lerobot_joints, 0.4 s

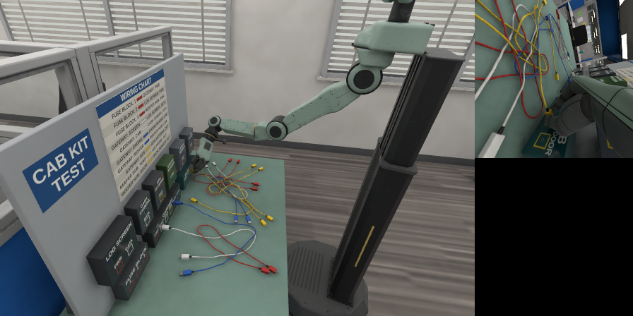R joints 3 41 46 49 -84 -137, 751 133 54, 50 27 -82, -48 88 0, 0, tips 24 45 148, 21 72 151, 9 54 75, -14 52 67. Torso joints 696. Base. Camera 146 1074 816, 31 -79 -53, -92 -39 4
{"j1.pos": 2.7, "j2.pos": 40.7, "j3.pos": 46.3, "j4.pos": 49.1, "j5.pos": -83.7, "j6.pos": -137.3, "grip.pos": 0, "thumb_x.pos": 23.7, "thumb_y.pos": 44.8, "thumb_z.pos": 147.8, "index_x.pos": 21.1, "index_y.pos": 72.4, "index_z.pos": 150.7, "middle_x.pos": 8.6, "middle_y.pos": 54.2, "middle_z.pos": 75.3, "ring_x.pos": -13.6, "ring_y.pos": 52.0, "ring_z.pos": 67.0, "t1.pos": 696.5, "forward.pos": 0.0, "left.pos": 0.0, "turn_left.pos": 0.0}

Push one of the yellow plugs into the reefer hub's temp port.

{"j1.pos": 2.3, "j2.pos": 44.4, "j3.pos": 38.8, "j4.pos": 49.3, "j5.pos": -80.8, "j6.pos": -139.9, "grip.pos": 0, "thumb_x.pos": 24.4, "thumb_y.pos": 79.3, "thumb_z.pos": 131.6, "index_x.pos": 29.1, "index_y.pos": 33.4, "index_z.pos": 130.7, "middle_x.pos": 8.6, "middle_y.pos": 54.2, "middle_z.pos": 75.4, "ring_x.pos": -13.6, "ring_y.pos": 51.4, "ring_z.pos": 66.5, "t1.pos": 696.2, "forward.pos": 0.2, "left.pos": 0.0, "turn_left.pos": 0.0}
